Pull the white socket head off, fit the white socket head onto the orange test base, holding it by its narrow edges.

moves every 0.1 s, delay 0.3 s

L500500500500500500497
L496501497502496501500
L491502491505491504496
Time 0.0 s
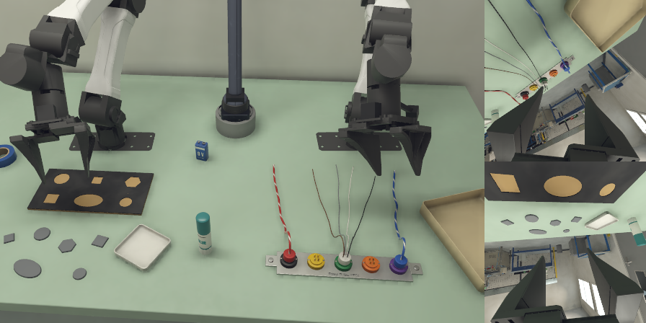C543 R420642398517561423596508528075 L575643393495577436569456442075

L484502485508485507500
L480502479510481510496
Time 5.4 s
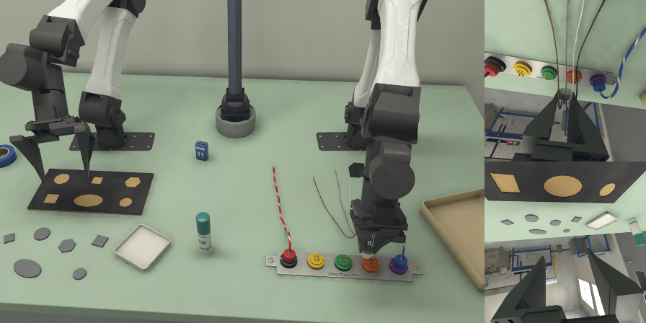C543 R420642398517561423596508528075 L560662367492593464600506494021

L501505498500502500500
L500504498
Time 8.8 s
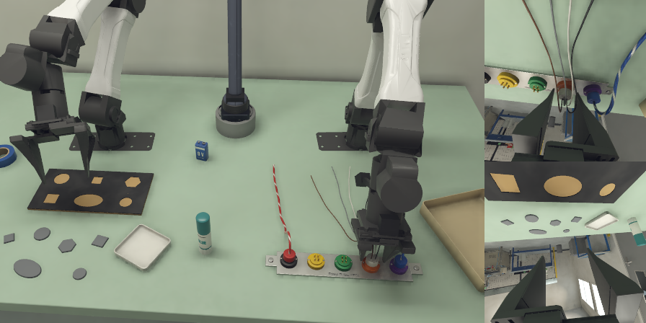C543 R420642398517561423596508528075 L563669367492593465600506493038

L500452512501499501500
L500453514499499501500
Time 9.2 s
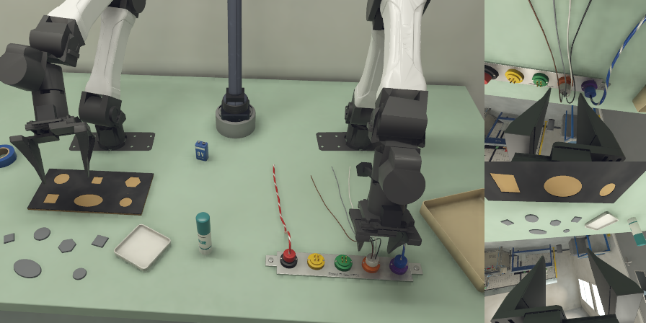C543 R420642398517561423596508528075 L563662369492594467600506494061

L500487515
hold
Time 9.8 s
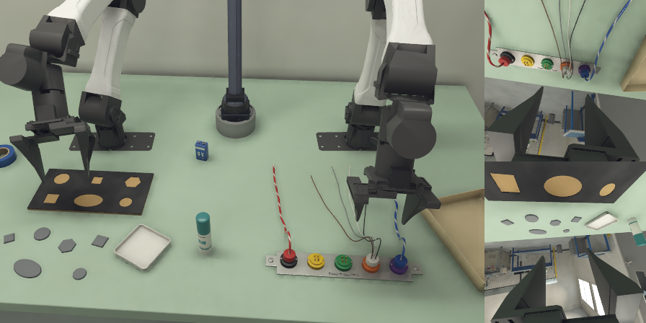C543 R420642398517561423596508528075 L563648373492593464600507494075

hold
hold
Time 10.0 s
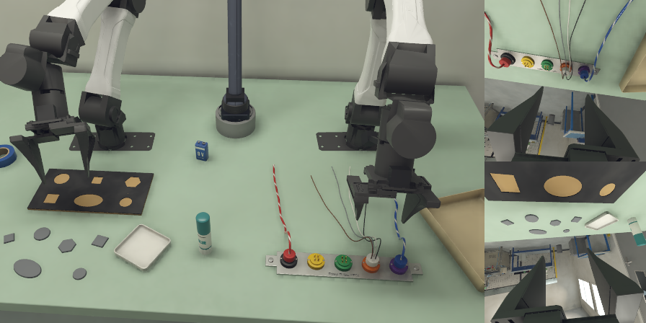C543 R420642398517561423596508528075 L563648373492593464600507494075

hold
hold
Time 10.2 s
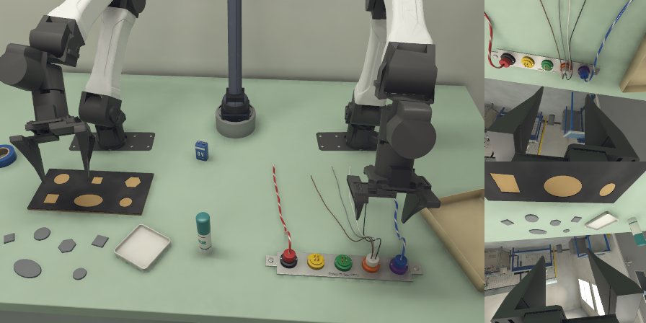C543 R420642398517561423596508528075 L563648373492593465600507494075

hold
hold
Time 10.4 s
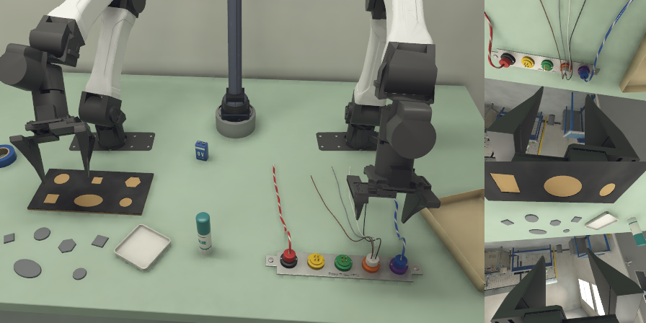C543 R420642398517561423596508528075 L563648373492593465600507494075

hold
hold
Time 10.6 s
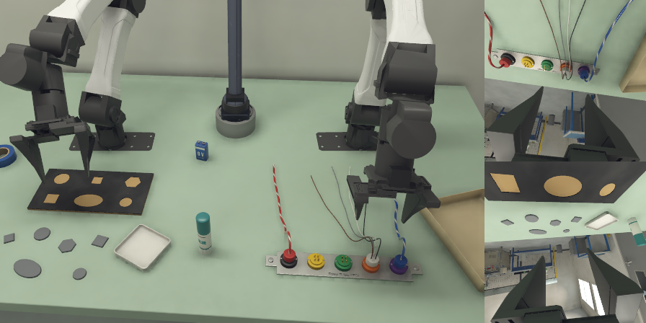C543 R420642398517561423596508528075 L563648373492593465600507494075

done
